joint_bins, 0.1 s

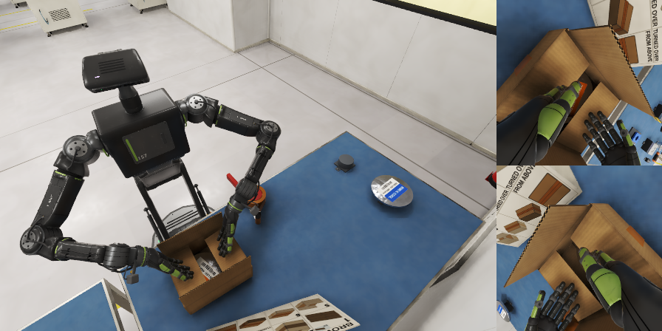R joints 48 47 -57 105 89 -51 122, 482 -45 998, 3 100 -6, 35 -7 -94, 29, tips 55 104 74, 27 143 97, 5 152 104, -17 144 99, -40 123 85. L joints 61 49 -74 105 96 -41 121, 475 33 998, 0 -100 -6, -34 -5 94, 29, tips 57 -103 74, 27 -143 97, 4 -151 104, -16 -144 99, -39 -123 85. Torso joints 462. Base. Camera 913 -41 1851, -58 33 -75, 52 85 -3

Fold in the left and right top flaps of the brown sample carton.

129 129 129 129 129 127 129 79 128 128 128 128 128 128 128 128 128 128 128 128 128 128 128 129 129 129 129 129 127 128 79 127 128 128 128 128 128 128 127 127 128 128 128 128 128 128 128 128 128 128
